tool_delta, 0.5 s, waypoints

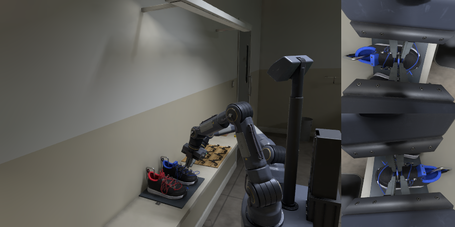R 87 613 1281, -55 69 -47, -82 -34 45, 12. L 73 601 1246, -28 94 20, 82 34 -45, 4. Base. Camera 719, -1 23 97, 100 4 0

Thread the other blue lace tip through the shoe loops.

R482500492500500500500 L497500505500500500496 B500500500
